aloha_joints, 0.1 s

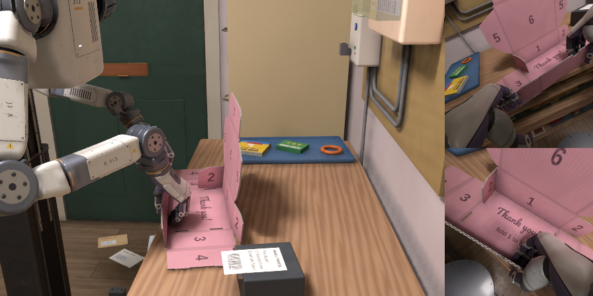R joints 3 31 -50 117 17 -74 47, 307 -66 792, -36 13 -92, 92 23 -33, 18, tips 15 31 124, 21 66 126, 4 62 125, -12 62 121, -28 65 110. L joints -56 9 -1 133 18 -39 5, 212 173 818, 1 -29 -96, -100 -1 0, 60, tips 15 -9 125, 21 -84 125, 4 -84 125, -13 -85 122, -27 -87 109. Torso joints 796. Base. Camera 564 -1086 1331, -10 94 -34, 99 10 -2
[-0.969, 0.156, -0.013, 2.321, 0.322, -0.674, 0.095, 0.62, 0.015, -0.009, 0.125, 0.021, -0.084, 0.125, 0.004, -0.084, 0.125, -0.013, -0.085, 0.122, -0.027, -0.087, 0.109, 0.049, 0.538, -0.865, 2.045, 0.303, -1.294, 0.821, 0.19, 0.015, 0.031, 0.124, 0.021, 0.066, 0.126, 0.004, 0.062, 0.125, -0.012, 0.062, 0.121, -0.028, 0.065, 0.110, 0.796, 0.000, 0.000, 0.000]

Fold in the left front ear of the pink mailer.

[-0.825, 0.160, -0.098, 2.309, 0.152, -0.794, 0.230, 0.62, 0.015, -0.010, 0.125, 0.021, -0.084, 0.125, 0.004, -0.084, 0.125, -0.013, -0.084, 0.122, -0.027, -0.086, 0.109, 0.054, 0.535, -0.863, 1.998, 0.335, -1.258, 0.799, 0.19, 0.015, 0.035, 0.123, 0.021, 0.065, 0.125, 0.004, 0.066, 0.126, -0.013, 0.063, 0.123, -0.028, 0.061, 0.110, 0.794, 0.000, 0.000, 0.000]
